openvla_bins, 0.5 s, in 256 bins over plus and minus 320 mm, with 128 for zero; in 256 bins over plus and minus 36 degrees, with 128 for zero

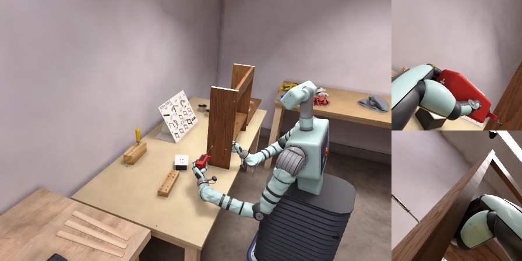R 190 99 1769, -94 -11 33, -5 -89 -45, 12, tips 14 27 104, 18 51 105, 6 52 105. L 34 189 1588, 33 -53 78, 88 46 -6, 33, tips 28 -17 104, 14 -66 106, 2 -59 104. Base. Camera 1787, 4 -88 -47

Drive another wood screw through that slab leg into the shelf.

128 128 128 128 128 128 1 128 128 128 128 128 128 128 128 128 128 127 129 128 128 128 57 128 128 128 128 128 128 128 128 128 128 128 128
